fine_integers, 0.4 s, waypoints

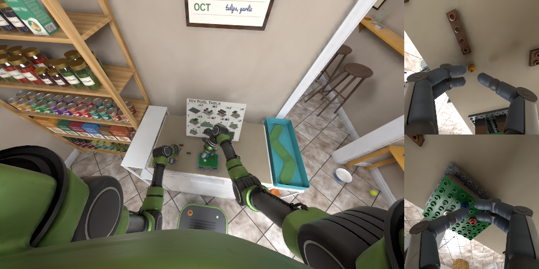R 494 11 73, 0 1 -100, 72 -69 -1, 11, tips 0 -14 128, 12 14 131, -12 14 131. L 455 247 35, 0 0 -100, 92 -38 0, 18, tips 0 18 129, 12 -17 131, -12 -17 131. Base. Camera 99 10 947, 54 7 -84, 13 -99 0
49364,1085,7284,-28828,-12315,-19,1075,0,-1375,12801,1152,1387,13078,-1151,1433,13073,45491,24686,3496,26112,17434,-4,1821,0,1840,12909,1152,-1690,13056,-1151,-1694,13051,0,0,0

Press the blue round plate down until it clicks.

49347,974,7375,-28898,-12309,-1,3209,0,-2864,13320,1151,1964,13077,-1152,2011,13073,45629,24611,1627,26115,17435,-20,1808,0,1847,12903,1151,-1678,13063,-1151,-1682,13058,6,-5,-3
